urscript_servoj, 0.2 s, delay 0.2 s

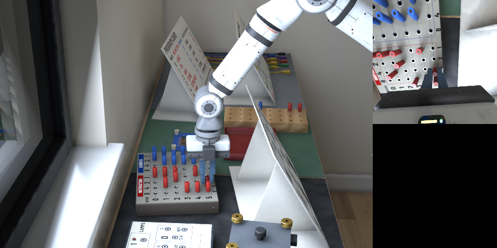R joints 3 49 97 0 34 85, 626 -27 67, 1 0 -100, -100 -3 -1, 12. Torso joints 512. Base. Camera 703 1344 880, -1 -90 -43, -100 2 0
servoj([0.0488, 0.8514, 1.6936, 0.0026, 0.5906, 1.4918])
rq_move(228)
set_torso([0.512])
set_base([0.000, 0.000, 0.0000])

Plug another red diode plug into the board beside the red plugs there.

servoj([0.0488, 0.8505, 1.6956, 0.0031, 0.5875, 1.4914])
rq_move(193)
